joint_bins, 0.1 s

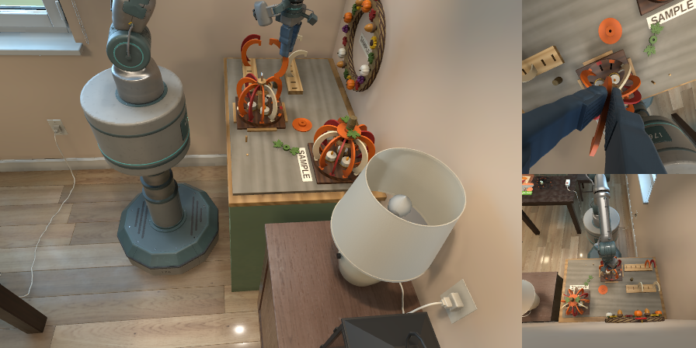R joints -6 18 105 0 57 -135, 525 51 1129, -2 0 -100, -63 -77 1, 5. Torso joints 254. Base. Camera 321 -987 1755, 10 63 -77, 99 -8 6

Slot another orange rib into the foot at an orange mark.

130 131 130 128 122 117 0 128 128 128 128
